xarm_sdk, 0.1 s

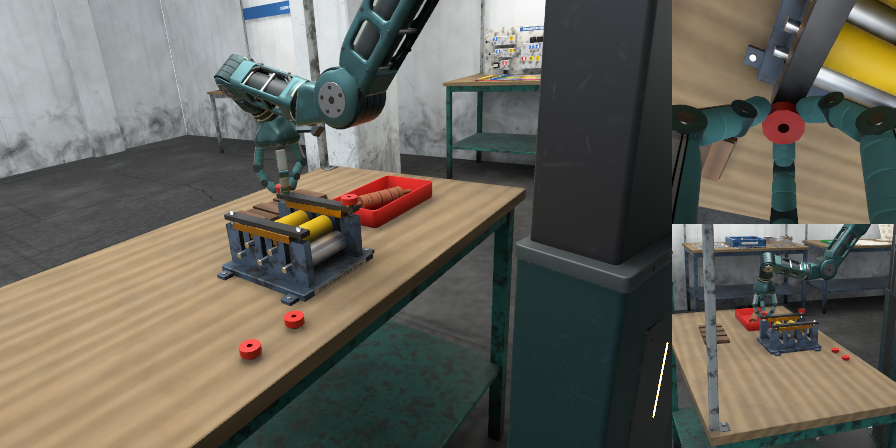R 535 45 133, 0 0 -100, -9 100 0, 24, tips 0 -20 151, 17 10 150, -19 11 151. Base. Camera -323 510 411, 77 -53 -36, -59 -80 -9
arm.set_servo_cartesian([535.0, 44.6, 132.8, 179.9, -0.1, -174.6])
arm.set_gripper_position(138)
arm.move_thumb(0.0, -20.0, 150.7)
arm.move_index(16.8, 9.7, 150.2)
arm.move_middle(-18.7, 10.8, 151.0)
base.move(0.0, 0.0, 0.0)

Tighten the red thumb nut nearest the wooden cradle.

arm.set_servo_cartesian([536.9, 45.3, 134.7, 179.9, -0.1, -178.6])
arm.set_gripper_position(52)
arm.move_thumb(0.0, 7.8, 133.8)
arm.move_index(-15.0, -9.2, 124.4)
arm.move_middle(16.1, -10.1, 123.2)
base.move(0.1, 0.0, 0.0)
